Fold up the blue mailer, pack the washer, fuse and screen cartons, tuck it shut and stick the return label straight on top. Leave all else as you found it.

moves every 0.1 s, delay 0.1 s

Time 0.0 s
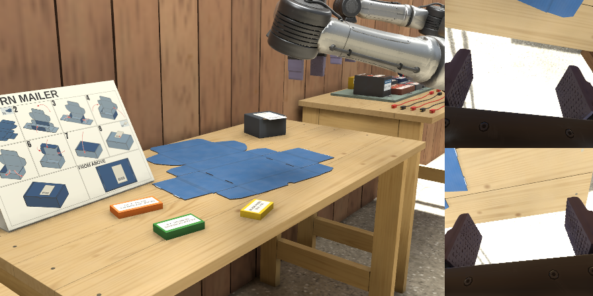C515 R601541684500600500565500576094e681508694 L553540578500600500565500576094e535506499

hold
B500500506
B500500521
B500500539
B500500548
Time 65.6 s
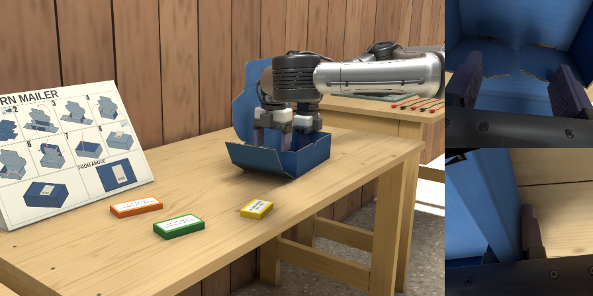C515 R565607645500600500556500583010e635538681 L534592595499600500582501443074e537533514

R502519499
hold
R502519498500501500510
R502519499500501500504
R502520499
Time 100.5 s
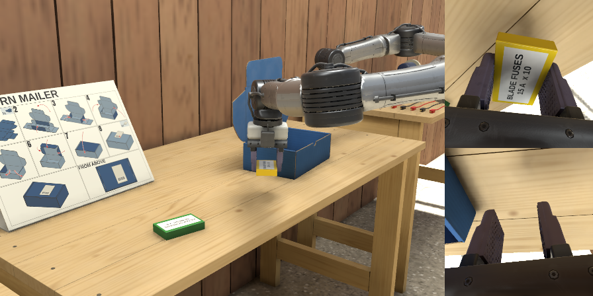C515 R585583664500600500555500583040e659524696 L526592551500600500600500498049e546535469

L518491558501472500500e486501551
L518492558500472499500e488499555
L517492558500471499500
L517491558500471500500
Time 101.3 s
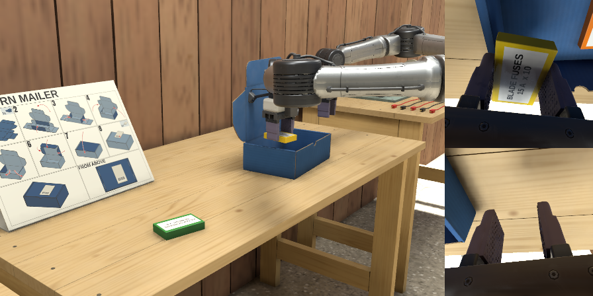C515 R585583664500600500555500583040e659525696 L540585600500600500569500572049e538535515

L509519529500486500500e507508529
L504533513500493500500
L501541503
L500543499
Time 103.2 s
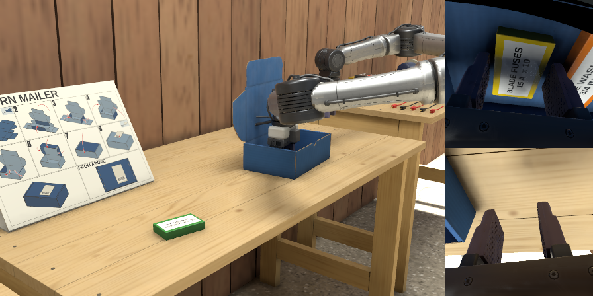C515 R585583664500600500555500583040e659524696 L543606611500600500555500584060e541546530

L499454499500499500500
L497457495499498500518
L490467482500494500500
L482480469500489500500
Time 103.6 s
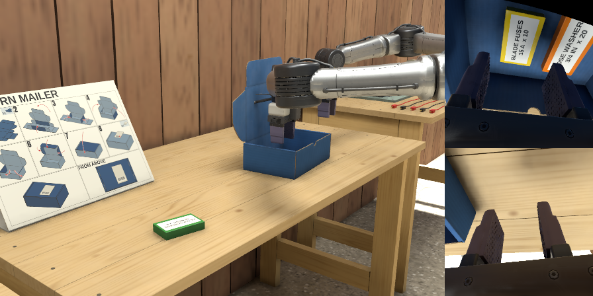C515 R585583664500600500555500583040e659524696 L543591610500600500554500584060e540537528

L476491456499485500500e493493459
L473498450499484500500e495495452
L470501448500483500500e497496449
L470501449500482500500
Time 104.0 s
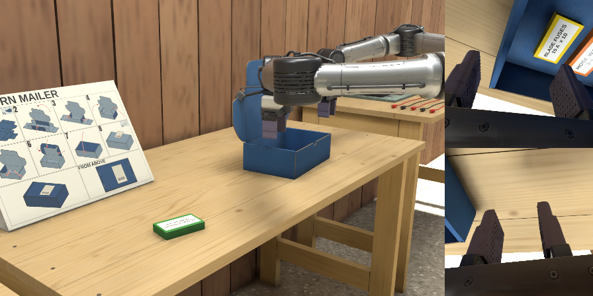C515 R585583664500600500555500583040e659523696 L534583593500600500537500593078e537534512

L471501448500482500500
L471498448500482500500
L470500448499482500500
L470500449499482500500
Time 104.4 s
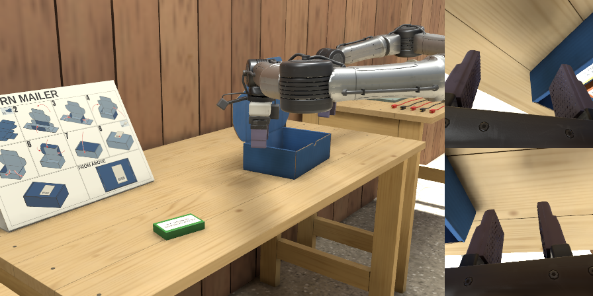C515 R585583664500600500555500583040e659524696 L522583571500600500511500599078e539533491

L470501449500482500500e510496462
L471501448500482500500
L471500448499482500500
L471500448499482500500
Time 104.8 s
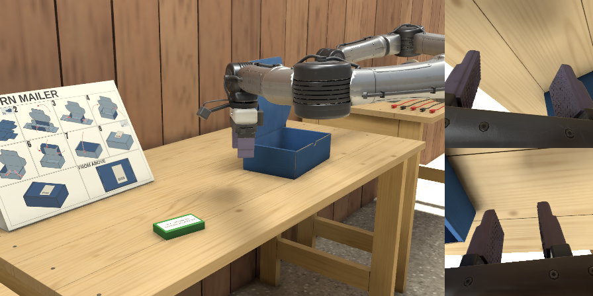C515 R585583664500600500555500583040e659524696 L510583549500600500484500599078e544532474

L471500449500482500500
L470500449500482501500
L470500449500483501500e510496480
L472500451500484500500
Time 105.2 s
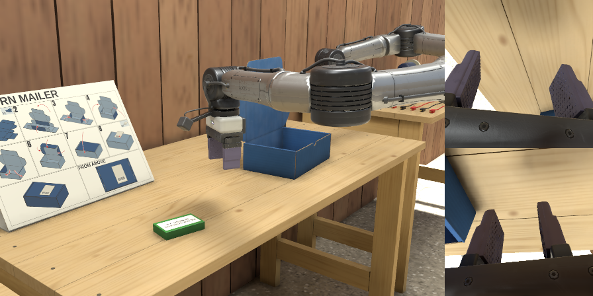C515 R585583664500600500555500583040e659524696 L498583526500600500459500591078e549533463

L479499462500487500500
L486500475499491500500
L493500489
L498500497500499500500
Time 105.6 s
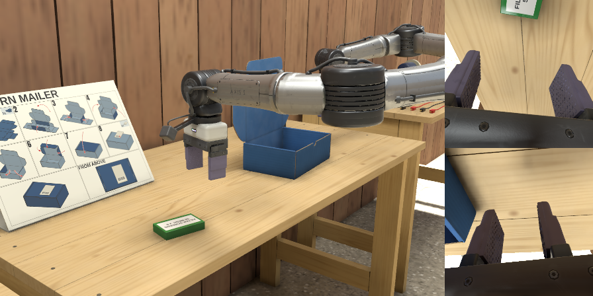C515 R585583663500600500555500583040e659524696 L489583510501600499442501581078e552532458

hold
hold
L495507496
L489515492500500501500
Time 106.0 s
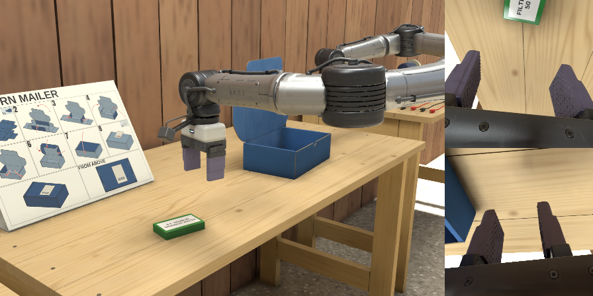C515 R585583664500600500555500583040e659524696 L489583509501600500441501581078e552532458

L481526486
L475533482
L476536481500499500500
L480535485
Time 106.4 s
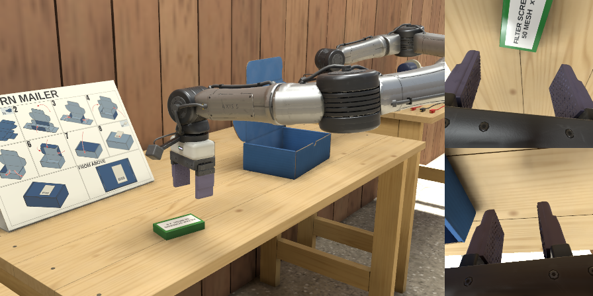C515 R585583664500600500555500583040e659524696 L481593503500600500441500581078e551535461

L489533491
L496528497
L500521500
L500514501e500502503
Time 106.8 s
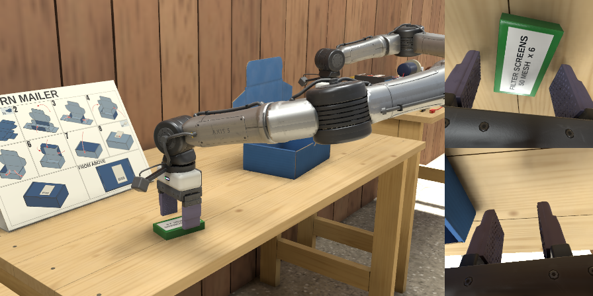C515 R585583664500600500555500583040e659524696 L476607499500600500440500580078e549541466

L499507500
hold
hold
L501500500500500500497
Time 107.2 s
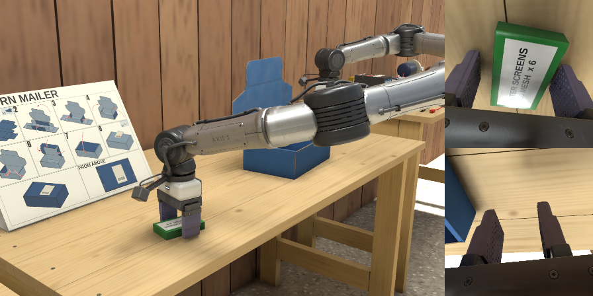C515 R585583664500600500555500583040e659524696 L476610499500600500441500580078e548542467

hold
hold
hold
L500500500500500500497
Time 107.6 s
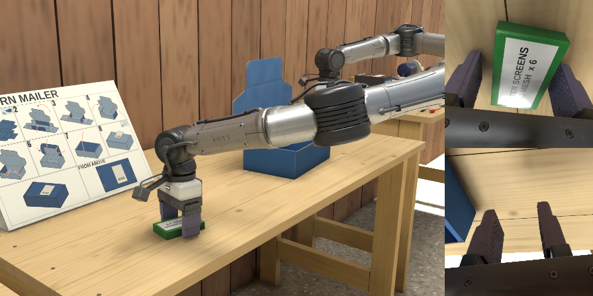C515 R585583664500600500555500583040e659524696 L476610499500600500441500580075e548542467

hold
L500500500500500500497
hold
L500500500500500500497
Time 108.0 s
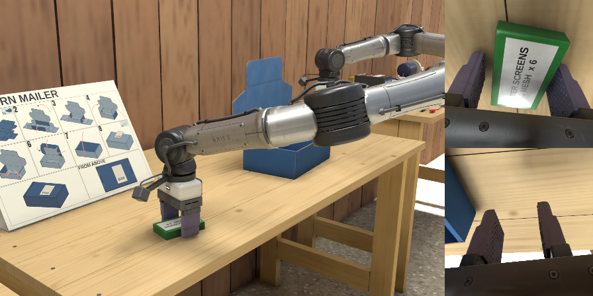C515 R585583664500600500555500583040e659524696 L476610499500600500441500580069e548542467

hold
L500500500500500500497
hold
L500500500500500500497
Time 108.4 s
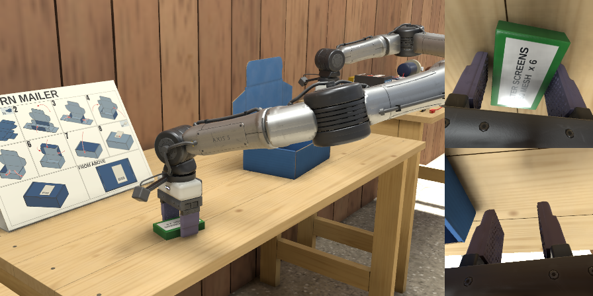C515 R585583664500600500555500583040e659524696 L476610499500600500441500580063e548542467

hold
L500500500500500500497
hold
L500500500500500500497
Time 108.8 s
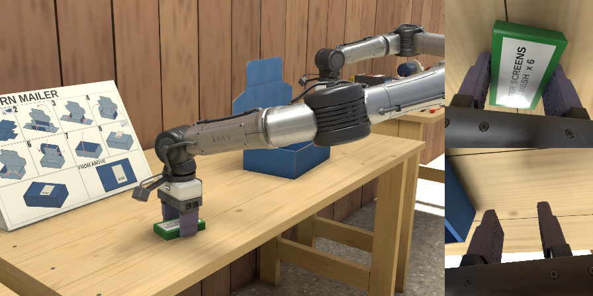C515 R585583664500600500555500583040e659524696 L476610499500600500441500580056e548542467

hold
hold
L500500500500500500497
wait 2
L500491500
L500481500
L502470504500502500500
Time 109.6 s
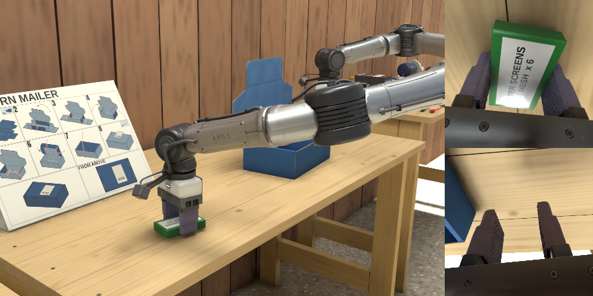C515 R585583664500600500555500583040e659524696 L476609499500600500441500580055e548542466

L507465512500504500500
L517472528500508500500
L526484542500512500500
L532492551500515500500e497496505
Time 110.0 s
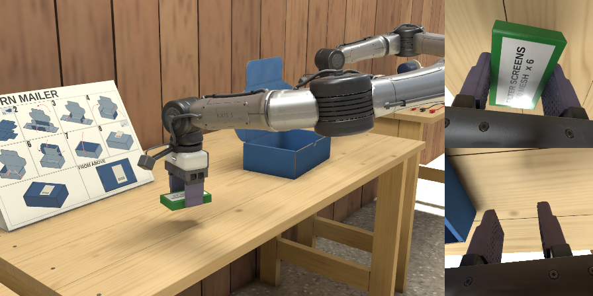C515 R585583663500600500555500583040e659524696 L481596507499600499448500585055e549537463

L534493553500515500500e495496509
L534494553500515500500e494496512
L534495553500516499500e493498516
L534494554501516499500e491500521
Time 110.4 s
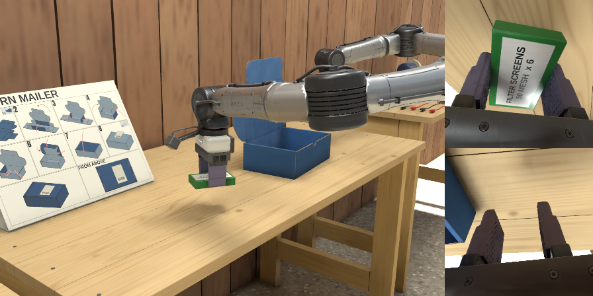C515 R585583664500600500555500583040e659524696 L494593529499600499468500595055e547536466

L534494554501516499500e490500525
L534494553500516500500e490501528
L533493553500516500500e489499534
L533494553500516500500e490499536
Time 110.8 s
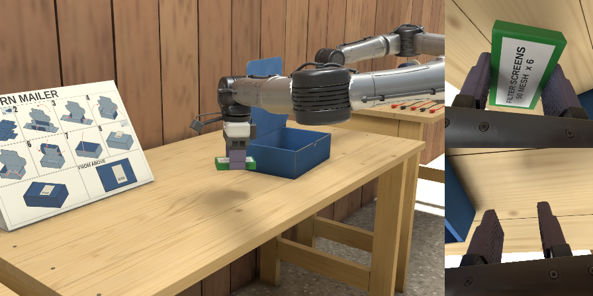C515 R585583664500600500555500583040e659524696 L508591552499600500491500600055e543535477

L534494554500516499500e491500540
L534494553500515499500e493500541
L534495553500515500500e494498545
L534495553500516500500
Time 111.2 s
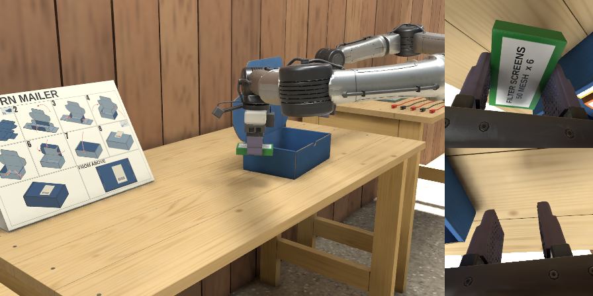C515 R585583664500600500555500583040e659523696 L522588575500600500514500599055e539535493

L534494553500516500500
L534492553501516500500
L533494553501516500500
L533495552500515500500e508496551
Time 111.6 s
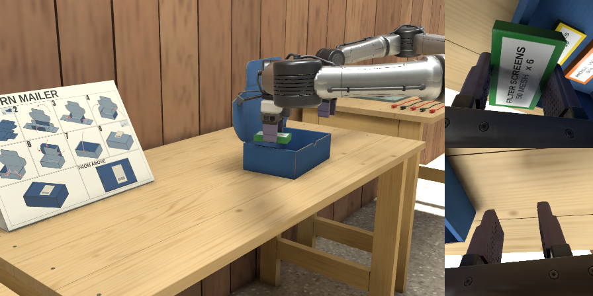C515 R585583664500600500555500583040e659524696 L534586595499600500534500594055e538535514

L532498549500514500500e511498551
L524509538500511500500e511505540
L515523524500507500500e509513526
L507535510500504500500e506519513
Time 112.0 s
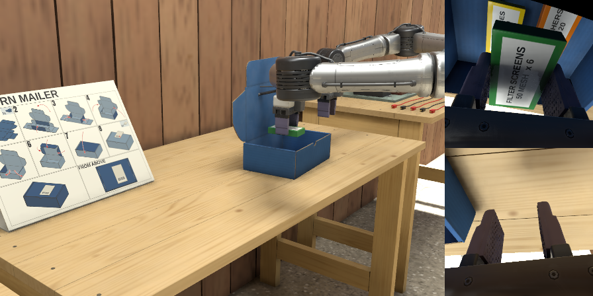C515 R585583664500600500555500583040e659524696 L547587617499600500553501585055e541535534

L502540503e504520505
L500535500
L500525500
L500515500
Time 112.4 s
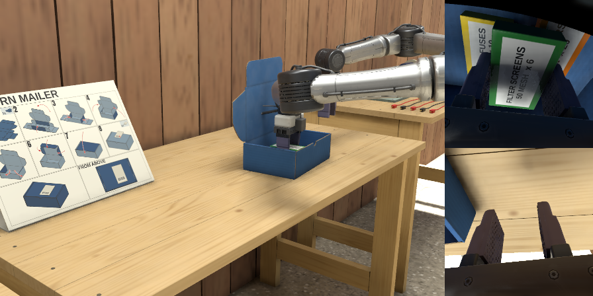C515 R585583664500600500555500583040e659524696 L548602619499600500555500583055e543543538

L499510499501500500511
hold
hold
L500500500
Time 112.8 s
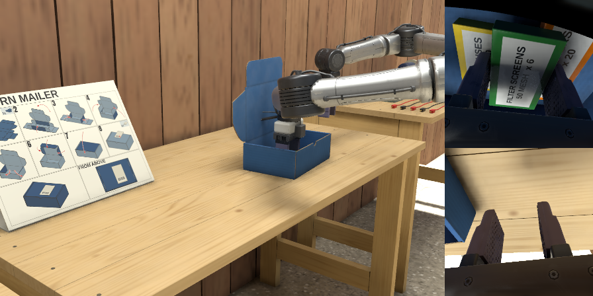C515 R585583664500600500555500583040e659524696 L548606619499600501555500583063e543546538

hold
hold
R497497501500496502510 L501491500
R494493502499490504500 L501481500
R489487503499483507500 L501466500
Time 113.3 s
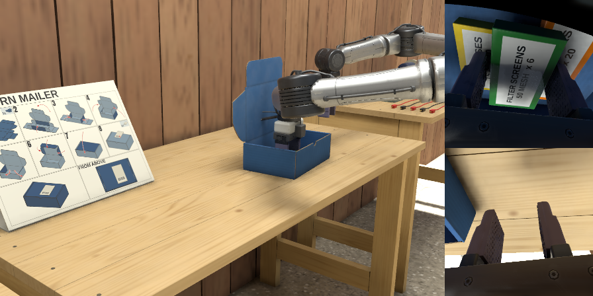C515 R585583664499600500554501584040e659524696 L548605619499600501555500583066e543545538

R485482504498478510500 L501456499499501500484
R483480504498475511500 L500451498499505500500e496471496
R484480504498473511500 L499452496500510500500e496470495
R484480504498473511500 L498454494500518500500
